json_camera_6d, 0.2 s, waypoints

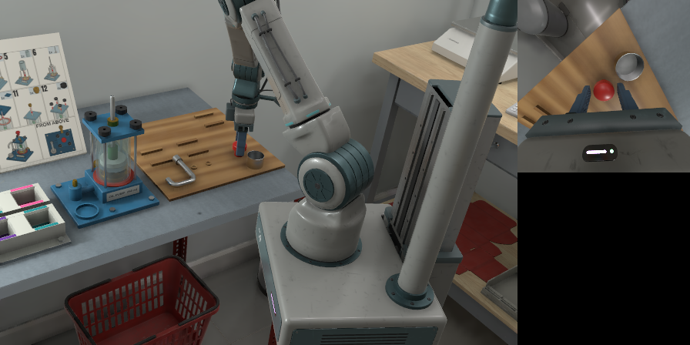R -49 -71 1669, -12 83 55, 5 55 -83, 49. Base. Camera 1750, 12 -83 -55
{"arm": {"position": [-0.049, -0.071, 1.669], "rotation": [0.992, 0.068, 0.110, 0.054, 0.554, -0.830], "gripper": 0.049}, "base": [0.000, 0.000, 0.000]}

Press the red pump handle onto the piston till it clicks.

{"arm": {"position": [-0.049, -0.070, 1.669], "rotation": [0.992, 0.067, 0.110, 0.055, 0.556, -0.830], "gripper": 0.049}, "base": [0.000, 0.000, 0.000]}
